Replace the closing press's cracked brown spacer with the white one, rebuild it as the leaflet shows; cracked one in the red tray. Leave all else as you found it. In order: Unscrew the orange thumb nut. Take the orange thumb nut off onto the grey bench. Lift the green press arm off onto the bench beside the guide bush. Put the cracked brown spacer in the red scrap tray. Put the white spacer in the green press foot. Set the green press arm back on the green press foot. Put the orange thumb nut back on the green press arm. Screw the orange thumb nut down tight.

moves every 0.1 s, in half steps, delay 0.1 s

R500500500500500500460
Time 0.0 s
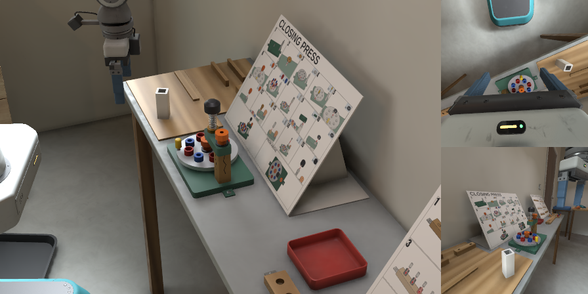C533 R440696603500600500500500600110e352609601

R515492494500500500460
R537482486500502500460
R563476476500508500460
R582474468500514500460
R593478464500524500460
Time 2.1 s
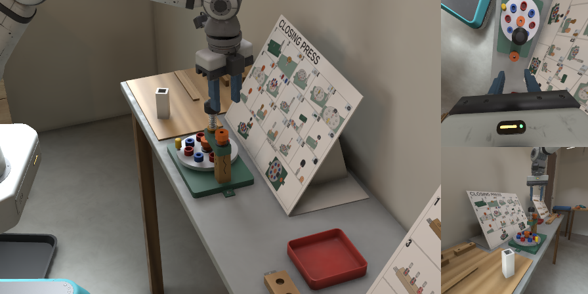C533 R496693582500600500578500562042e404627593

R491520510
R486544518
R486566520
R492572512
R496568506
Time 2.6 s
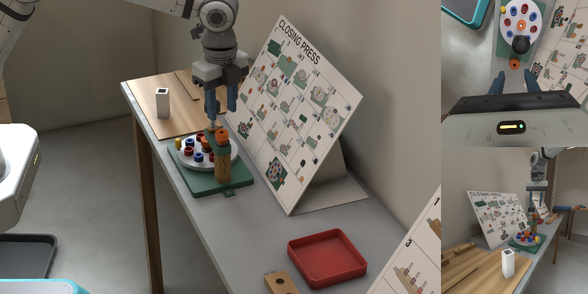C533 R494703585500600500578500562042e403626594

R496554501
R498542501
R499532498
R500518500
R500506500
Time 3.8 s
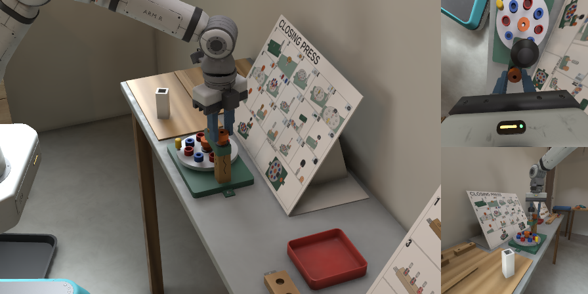C533 R493715585500600500578500562028e406628594

hold
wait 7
R499496498498456501500
R499496498498412501500
R498496501500388500500
R498496501498386501500
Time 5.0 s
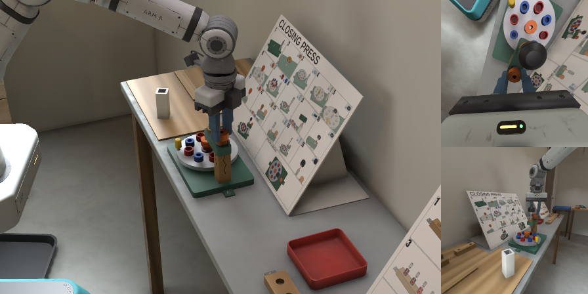C533 R493715585500600500557500582027e406628594

R498496501498384501500
R498496501498384501500
R498496501498384501500
R498496501498386501500
R499496503498386501500
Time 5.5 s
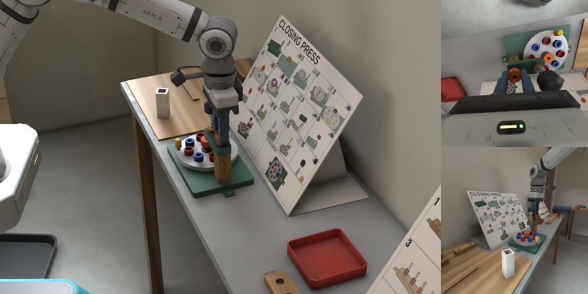C533 R493715585501600501461500592027e405627594

R499496503498386501500
R499496503498384501500
R499496503498384501500
R499496503498384501500
R497496503497386499500
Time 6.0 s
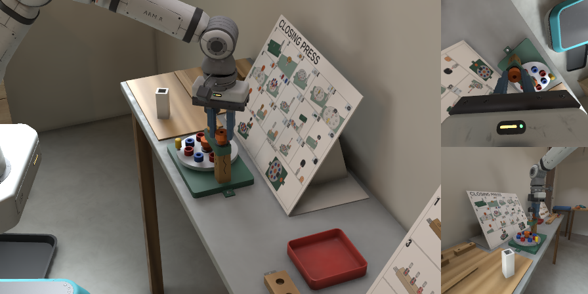C533 R494715585500600501401500517027e406628594

R497496503497386499500
R497496503498386501500
R497496503500384500500
R497496503500392500500
R496496501500430500500
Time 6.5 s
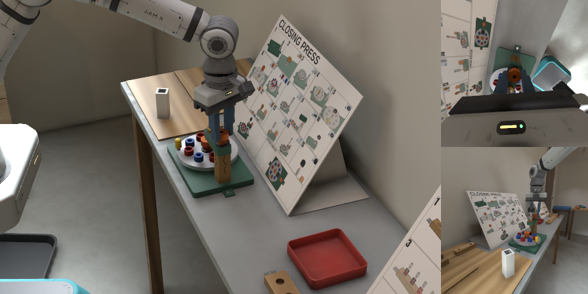C533 R494715585500600500433500426027e406628594

R496496501500470500500
hold
hold
R496496501500502500511
hold
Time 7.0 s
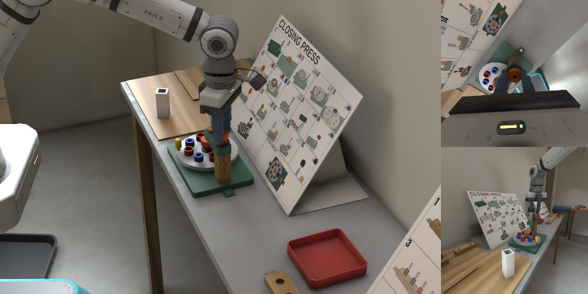C533 R494715585500600500460500408027e406628594

hold
hold
R500502500500508500500
R498500501500546500500
R500500500500586500500
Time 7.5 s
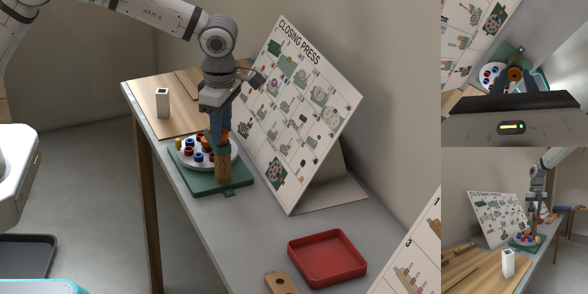C533 R493715585500600500458500409038e405627594

R500500500500610500500
R500500500500614500500
R500498500500614500500
R500498500500614500500
R500500500500616500500
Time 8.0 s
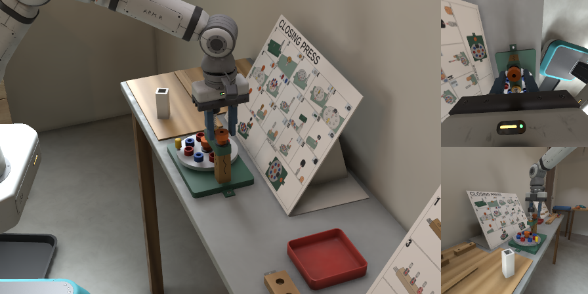C533 R493715585500600500403500475038e406628594

R498500501499616498500
R500500500499616498500
R500498500502614499500
R500500500502614499500
R499500498500616500500
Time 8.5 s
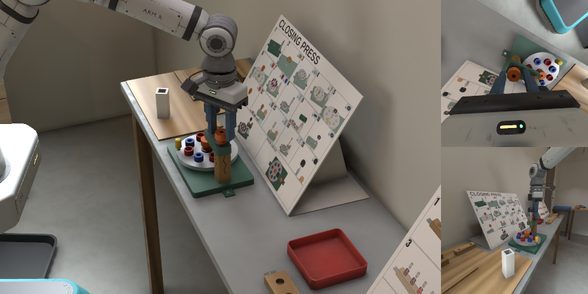C533 R493715585500600500428500569038e406628594

R498500501500616500500
R500500500500614500500
R500500500500614500500
R500498500499616498500
R500498500501616497500
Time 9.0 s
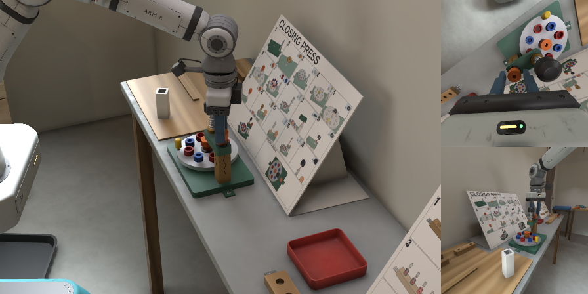C533 R493715585500600500520500598038e406628594

R498498501502614499500
R500500500502614499500
R500500500500616500500
R500500500500616500500
R500500500500614500500
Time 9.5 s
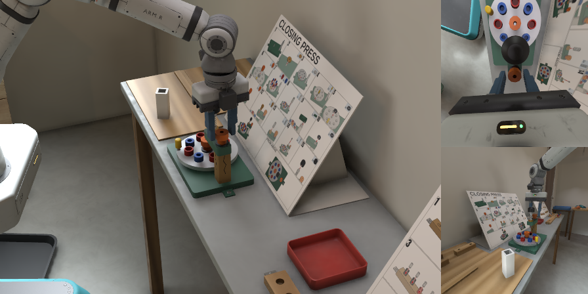C533 R493715585500600500589500545038e406628594

R500500500500614500500
R500498500499616498500
R500498500499616498500
R498500501500614500500
R500500500502614499500
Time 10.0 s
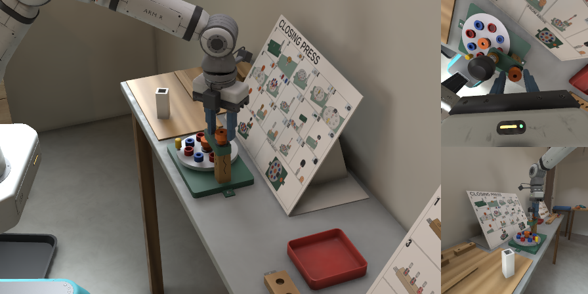C533 R493715585500600500580500439038e406628594

R500500500501608497500
R499498498499570498500
R498500501500528500500
R500500500
R500500500500500500462
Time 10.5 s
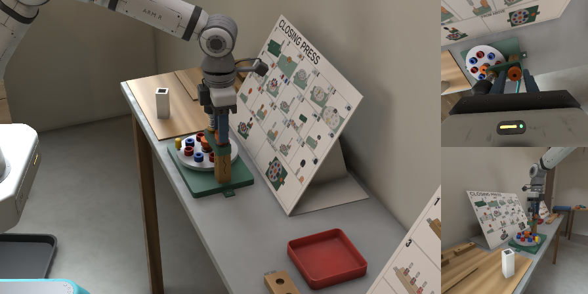C533 R493715585500600500521500402038e405627594

hold
hold
hold
R499500503500492500500
R499500503500456500500
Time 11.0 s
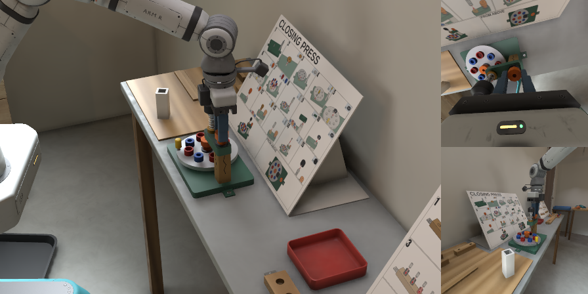C533 R493715585500600500521500402028e405627594

R499500503500414500500
R499500503501390502500
R499500503499384503500
R499500503498384501500
R499500503500382500500
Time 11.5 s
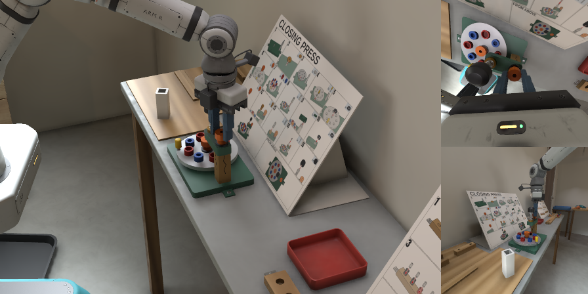C533 R493715585500600500578500437028e406628594

R499500503500382500500
R497500503500382500500
R497500503501384502500
R497500503501384502500
R497500503499384503500
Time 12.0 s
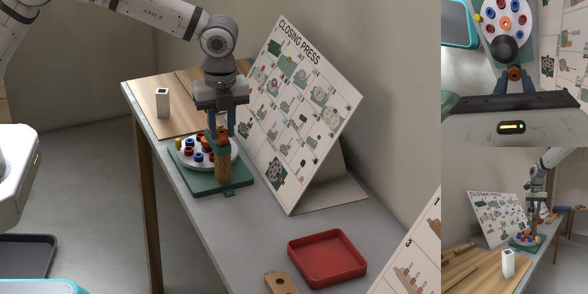C533 R494715585500600500594500533028e406628594

R497500503499382503500
R496500501499382503500
R496500501501384502500
R496500501499384503500
R496500501499384503500
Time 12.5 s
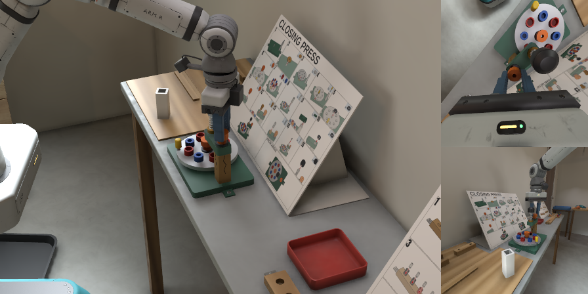C533 R494715585501600500523500597028e405628594

R496498501499382503500
R496498501498382501500
R496498500498384501500
R496498500498384501500
R496498500498384501500
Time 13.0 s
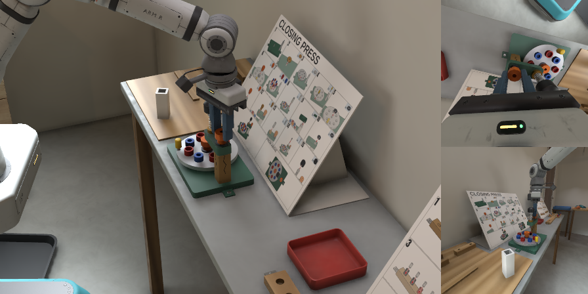C533 R494715585501600501430500571028e405627594

R496498500498382501500
R497498499498382501500
R497498499498384501500
R497498499498384501500
R497498499498384501500
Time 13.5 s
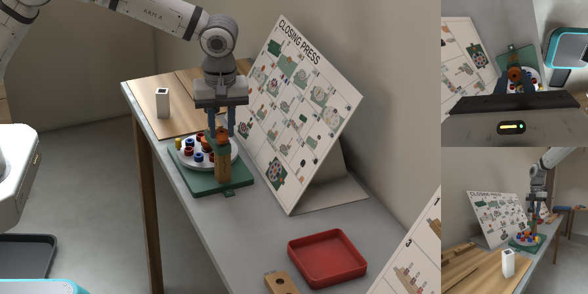C533 R493715585500600500403500478028e406628594

R497498499498384501500
R498498501500392500500
R498498501500430500500
hold
R498498501500494500500
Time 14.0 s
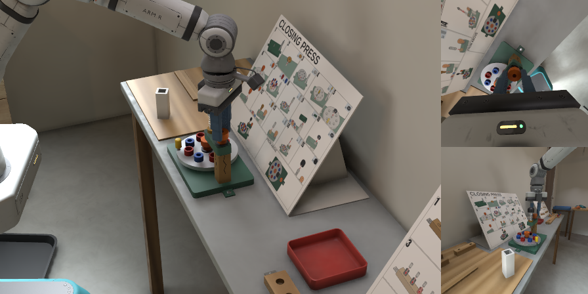C533 R493715585501600500457500410028e405627594

hold
hold
hold
R498498501501502502510
hold
hold
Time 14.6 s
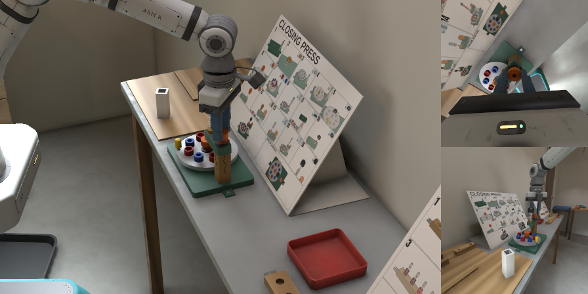C533 R493715585500600501460501409028e405627594

hold
hold
hold
R500500500500524500500
R500500500500568500500
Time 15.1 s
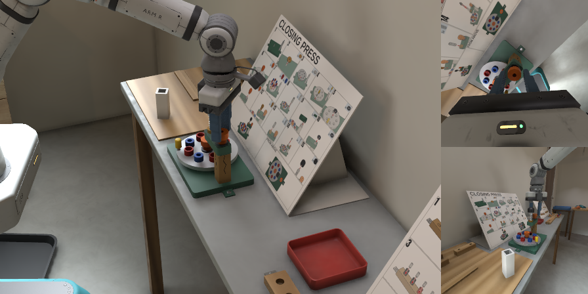C533 R493714585500600501459501409038e405627594

R500500500500600500500
R500500500500614500500
R500500500500616500500
R500500500500616500500
R500500500500614500500
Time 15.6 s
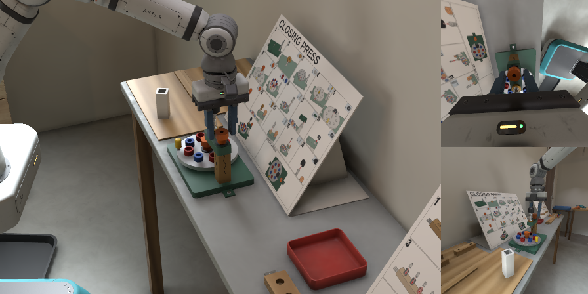C533 R493714585500600501403500476038e405627594

R500500500500614500500
R500500500500614500500
R500500500500616500500
R500500500500616500500
R500500500500614500500
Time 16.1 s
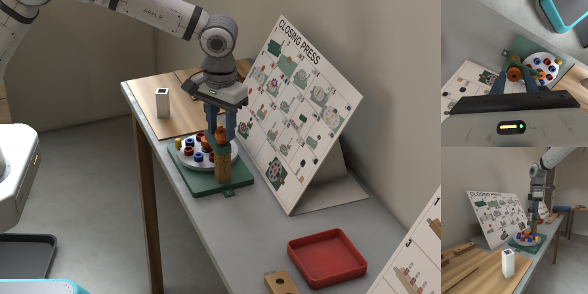C533 R493715585500600500428500569038e406628594

R500500500500614500500
R500500500500616500500
R498500501500616500500
R497500499499614498500
R499498498499614498500
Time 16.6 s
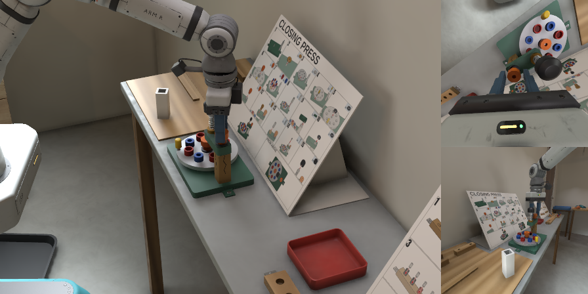C533 R493715585500600500520500598038e406628594

R500498500500616500500
R500500500502616499500
R500500500502614499500
R500500500500614500500
R500500500500616500500
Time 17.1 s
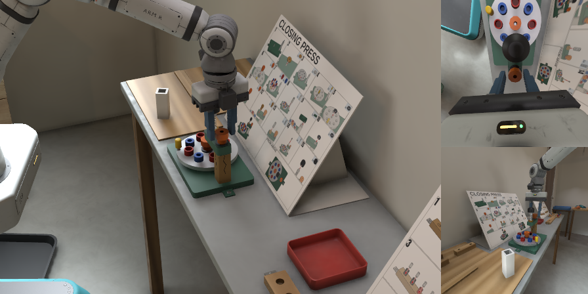C533 R493715585500600500593500536038e405628594

R500500500499616498500
R498498501499614498500
R500500500500614500500
R500500500502616499500
R499500498501616497500
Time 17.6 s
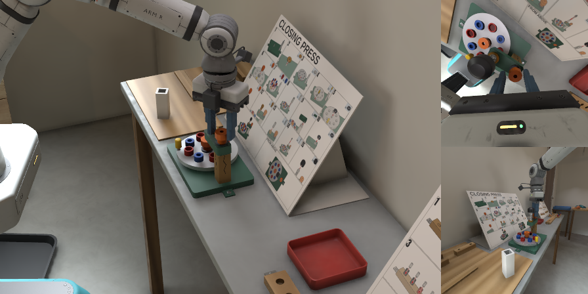C533 R493715585499600500580500440038e406628594

R498498501499614498500
R500500500500590500500
R500500500500548500500
R500500500
hold
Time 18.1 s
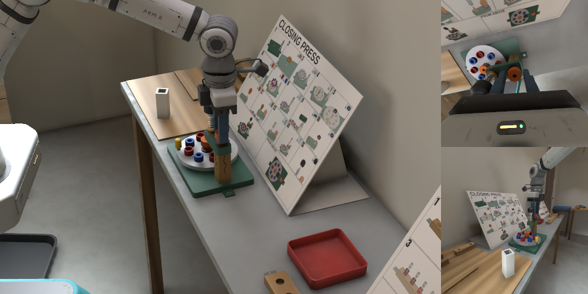C533 R493715585500600500520500402038e405628594

R500500500500500500462
hold
hold
hold
hold
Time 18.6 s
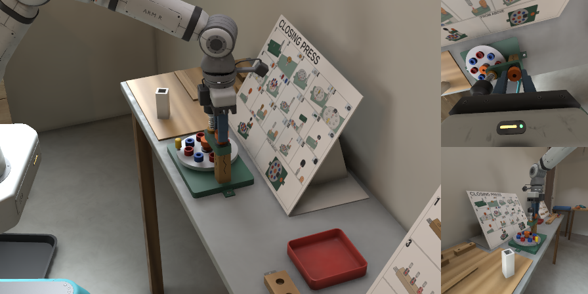C533 R493715585500600500520500402030e405627594

hold
R501500502500476500500
R501500502500432500500
R501500502501398502500
R501500502501386502500
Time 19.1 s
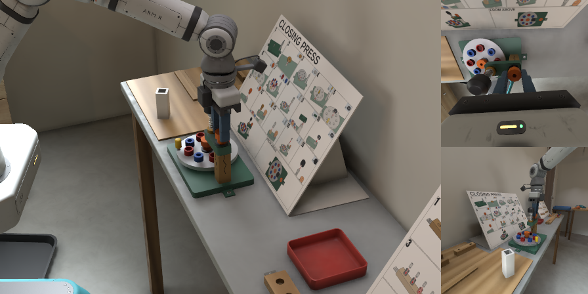C533 R493715585500600500548500412029e405627594

R499500503500384500500
R499500503500384500500
R499500503500384500500
R499500503498384501500
R497500503498382501500
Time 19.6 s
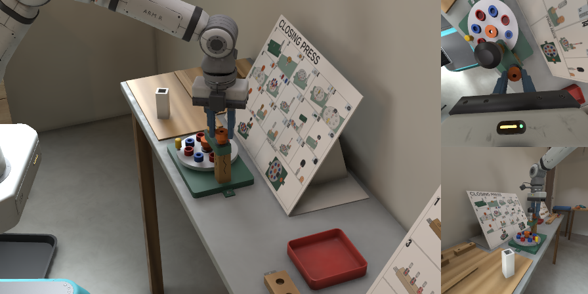C533 R494715584500600500600500493029e405628594

R497500503499382503500
R497500503501384502500
R497500503499384503500
R495500504499384503500
R494500502499384503500
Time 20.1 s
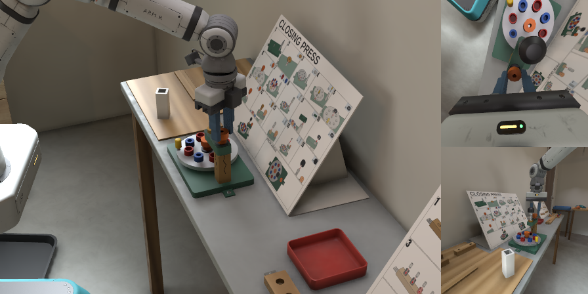C533 R494715585501600500559500581029e405627594

R494500502499384503500
R494500502499382503500
R494500502497382503500
R494500500497384503500
R496500500496384501500
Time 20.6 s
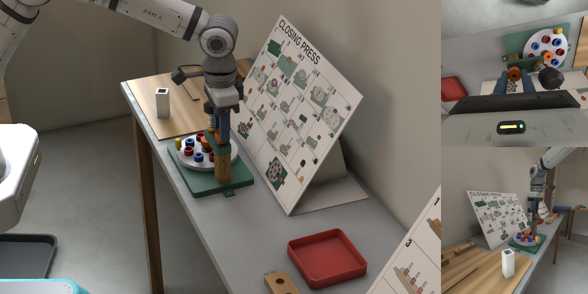C533 R494715585501600501472500596029e405627594

R496500500498384501500
R496500500498384501500
R496500500498384501500
R496500500498384501500
R497500499498384501500
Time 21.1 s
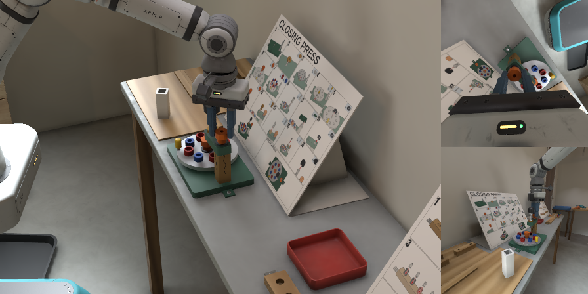C533 R494715585500600501404500528029e405628594

R497498499498384501500
R497498499498382501500
R497498499498384501500
R499498498498384501500
R499498498498410501500
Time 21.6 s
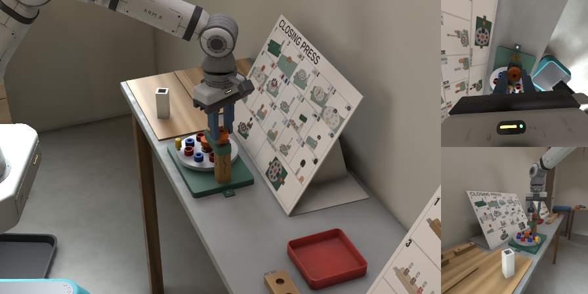C533 R493715585500600501433500426029e406628594

R500500500500452500500
hold
hold
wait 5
R501502502499500498510
R501502502499500498509
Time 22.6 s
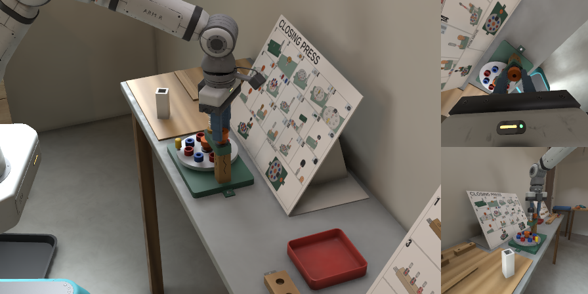C533 R493715585500600501459501409029e406628594

hold
R500500500
R499498498500524500500
R499498498500566500500
R500500500500600500500
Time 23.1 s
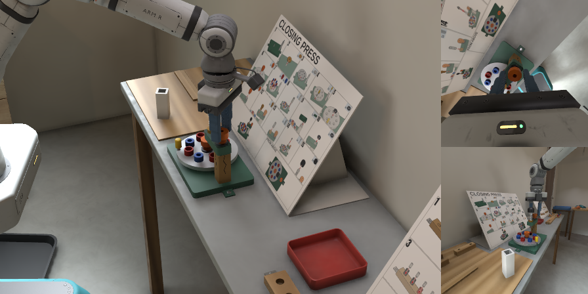C533 R493715585500600500449500414038e405627594

R500500500500614500500
R500500500500616500500
R500500500500616500500
R498500501500614500500
R498500501500614500500
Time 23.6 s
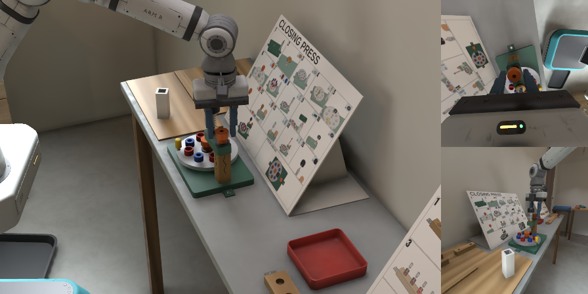C533 R493715585500600500400500495038e406628594

R500498500500616500500
R500498500500616500500
R500500500499614498500
R500500500499614498500
R500500500502616499500
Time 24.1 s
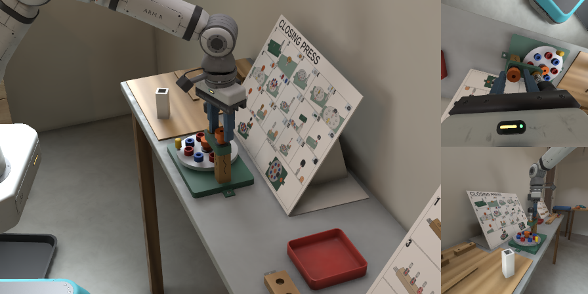C533 R493715585500600499443501582038e406628594

R500500500502616499500
R499500498500614500500
R500498500500614500500
R500500500500616500500
R500500500499616498500
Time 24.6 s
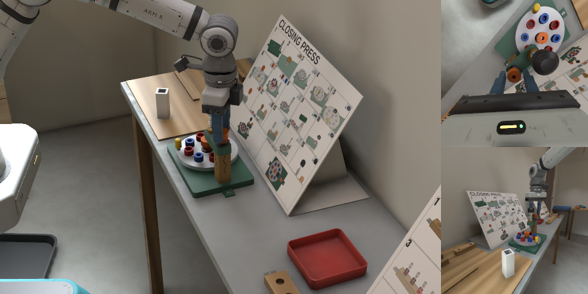C533 R493715585500600500539500592038e406628594

R498500501499614498500
R498498501501614497500
R500500500502616499500
R500500500502616499500
R500500500500614500500
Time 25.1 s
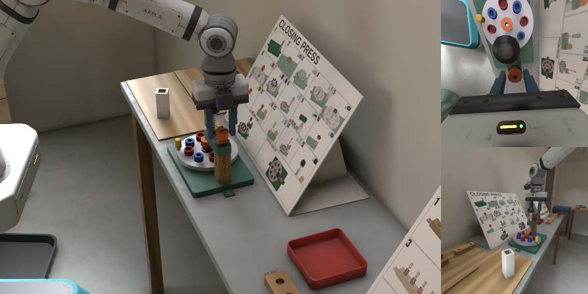C533 R493715585500600500599500516038e405627594

R500498500500614500500
R500498500500616500500
R500500500499616498500
R500500500499614498500
R500500500502614499500
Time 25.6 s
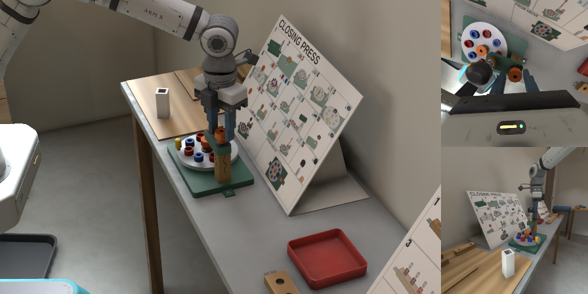C533 R493715585500600500566500425038e406628594

R500500500502592499500
R499500498500548500500
R498498501
hold
R500500500500500500462
R500500500
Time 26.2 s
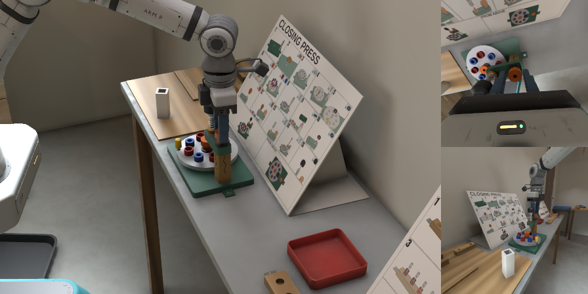C533 R493715585500600500520500402038e406628594

hold
hold
hold
hold
hold
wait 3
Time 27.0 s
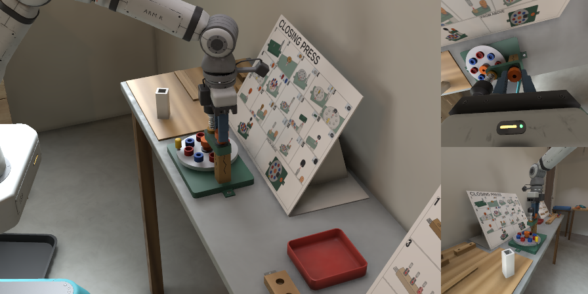C533 R493715585500600500520500402029e406628594

R499500503500476500500
R499498503500434500500
R499498503500398500500
R499498503500386500500
R499498503500384500500
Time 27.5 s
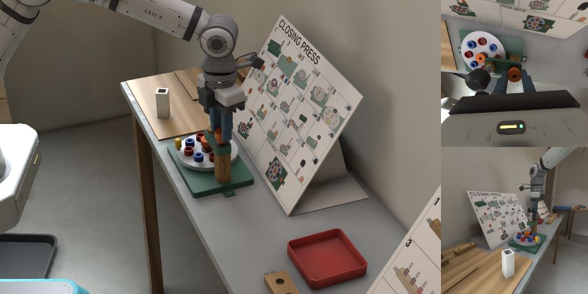C533 R493715585500600500556500417029e406628594

R499498503500384500500
R499498503498382501500
R499498503498382501500
R497498503498384501500
R497498503501384502500
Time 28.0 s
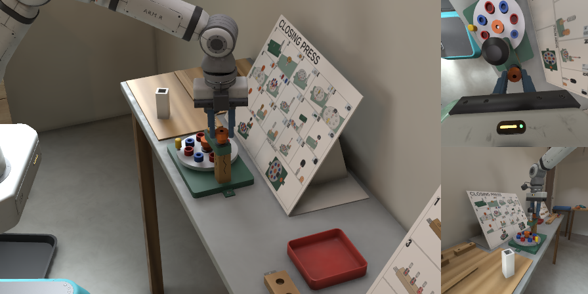C533 R494715585500600500599500513029e406628594

R497498503501384502500
R497498503499382503500
R497498503499382503500
R497498503499384503500
R497498503499384503500
